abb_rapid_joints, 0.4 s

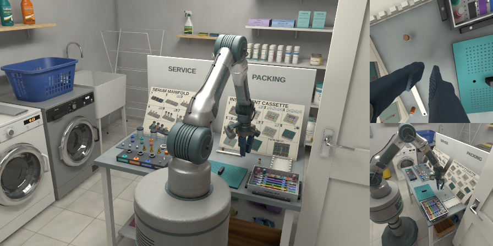R joints -20 42 107 -4 27 -62, 547 180 62, 8 0 -100, -99 7 -8, 16. Torso joints 267. Base. Camera -596 -723 786, 59 71 -37, 77 -63 2
MoveAbsJ [-20.1,41.9,107.1,-4.1,26.8,-62.1], vmax, fine, tool0;
g_MoveTo 15.8;
Set_torso [267.1];
Set_base [0.0,0.0,0.0];

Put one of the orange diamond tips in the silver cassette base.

MoveAbsJ [-29.7,49.2,91.1,-1.7,38.3,-27.2], vmax, fine, tool0;
Set_base [-0.1,0.0,0.0];
